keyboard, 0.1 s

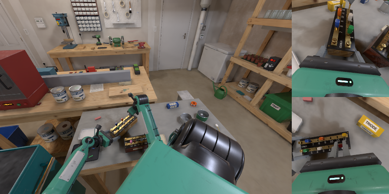R -108 623 607, -39 87 29, 60 0 80, 14. L -220 699 483, 53 50 69, 79 0 -61, 75. Camera 726, 0 61 80, 100 0 0

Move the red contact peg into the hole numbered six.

R> x14 L> x20
